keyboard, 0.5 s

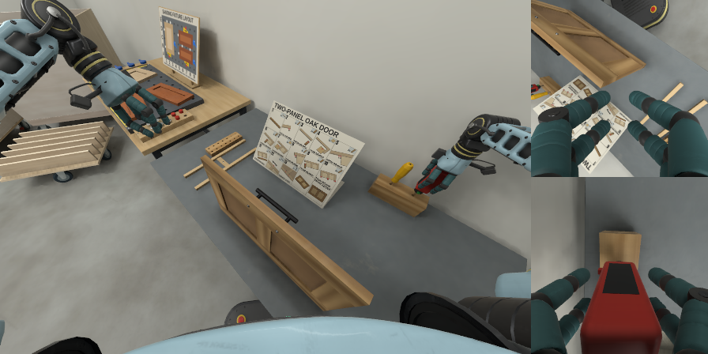R 586 502 384, 0 100 -1, -62 -1 -79, 60, tips 19 -38 131, 19 38 131, -19 38 131, -19 -38 131. L -278 271 383, 48 87 -12, -84 50 21, 18, tips 19 17 131, 19 -17 131, -19 -18 131, -19 17 131. Base. Camera 665, 0 78 63, 100 0 0

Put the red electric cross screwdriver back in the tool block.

R> a1 r57 x1
